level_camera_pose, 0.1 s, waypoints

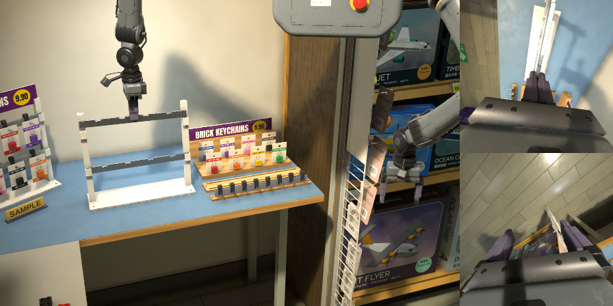R 524 892 1489, 0 100 0, -99 0 17, 94. L -335 687 1714, -3 100 -2, -31 1 95, 6. Base. Camera 992, -1 44 90, 100 1 0
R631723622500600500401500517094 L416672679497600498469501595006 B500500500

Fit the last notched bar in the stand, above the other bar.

R631723622500600501401500517094 L416673679497600499469500595000
